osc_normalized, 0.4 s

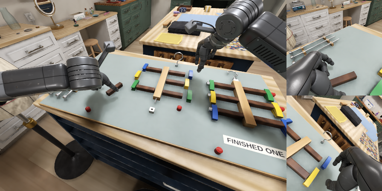R 625 -152 118, 0 0 -100, 100 -1 0, 24, tips 15 19 124, 15 75 125, 6 43 75, -10 40 66, -21 39 59. L 515 221 67, 43 -25 -87, -50 -86 0, 53, tips 15 0 125, 15 -93 126, 6 -43 74, -10 -40 66, -21 -39 60. Base. Camera 158 13 391, 69 11 -72, 14 -99 -2

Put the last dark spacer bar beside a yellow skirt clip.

[0.000, 0.000, 0.000, 0.000, 0.000, 0.000, 0.50, 0.000, 0.000, 0.000, 0.000, 0.000, 0.000, 0.000, 0.000, 0.000, 0.000, 0.000, 0.000, 0.000, 0.000, 0.000, 0.047, -0.034, -0.077, 0.000, 0.000, 0.000, 0.01, 0.001, -0.028, 0.000, 0.000, 0.028, 0.000, 0.000, 0.000, 0.000, 0.000, 0.000, 0.000, 0.000, 0.000, 0.000, 0.000, 0.000, 0.000]
